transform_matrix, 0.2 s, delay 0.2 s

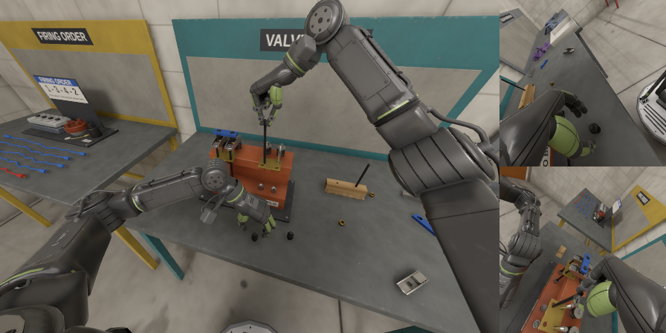R 530 67 339, -1 1 -100, 18 98 0, 0, tips 15 34 124, 17 52 126, 6 44 66, -10 42 58, -22 41 53. L 369 58 60, 0 1 -100, 2 100 1, 47, tips 15 -16 125, 23 -78 126, 7 -78 125, -10 -40 66, -22 -39 59. Base. Camera 107 19 534, 75 15 -64, 20 -98 0
right matrix: -0.983 0.182 -0.009 0.530 0.182 0.983 0.006 0.067 0.010 0.005 -1.000 0.339; gripper: 0.000; thumb: 0.015 0.034 0.124; index: 0.017 0.052 0.126; middle: 0.006 0.044 0.066; ring: -0.010 0.042 0.058; little: -0.022 0.041 0.053
left matrix: -1.000 0.023 0.001 0.369 0.023 1.000 0.005 0.058 -0.001 0.005 -1.000 0.060; gripper: 0.047; thumb: 0.015 -0.016 0.125; index: 0.023 -0.078 0.126; middle: 0.007 -0.078 0.125; ring: -0.010 -0.040 0.066; little: -0.022 -0.039 0.059
base: 0.000 0.000 0.000

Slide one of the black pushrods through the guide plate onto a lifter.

right matrix: -0.983 0.181 0.011 0.531 0.182 0.981 0.066 0.065 0.001 0.067 -0.998 0.334; thumb: 0.017 0.042 0.122; index: 0.017 0.049 0.124; ring: -0.010 0.042 0.059; little: -0.021 0.041 0.053
left matrix: -1.000 0.023 0.001 0.369 0.023 1.000 0.006 0.057 -0.001 0.006 -1.000 0.060; thumb: 0.015 -0.015 0.125; middle: 0.007 -0.078 0.126; little: -0.021 -0.039 0.060
